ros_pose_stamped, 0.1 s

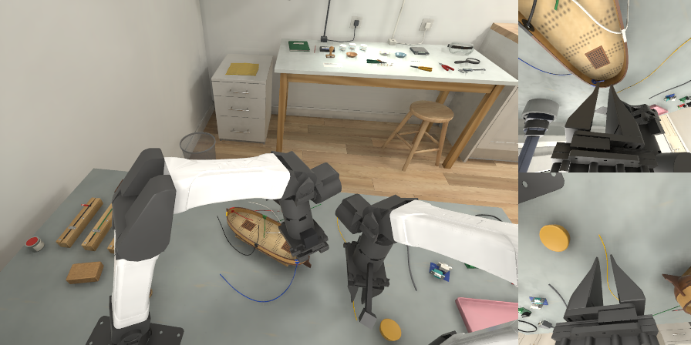R 197 -178 34, -1 -1 -100, 5 100 -1, 20. L 282 -38 89, -16 -28 -95, 49 -85 17, 18. Camera -78 11 651, 73 10 -68, 14 -99 0
right_pose: {position: {x: 0.1972, y: -0.1775, z: 0.0343}, orientation: {x: -0.024, y: -1.000, z: 0.006, w: 0.005}}
right_gripper: {position: 0.0199}
left_pose: {position: {x: 0.2823, y: -0.0376, z: 0.0892}, orientation: {x: 0.956, y: 0.243, z: -0.114, w: 0.117}}
left_gripper: {position: 0.0180}

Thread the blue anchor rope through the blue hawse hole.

left_pose: {position: {x: 0.2786, y: -0.0387, z: 0.0780}, orientation: {x: 0.957, y: 0.239, z: -0.116, w: 0.114}}
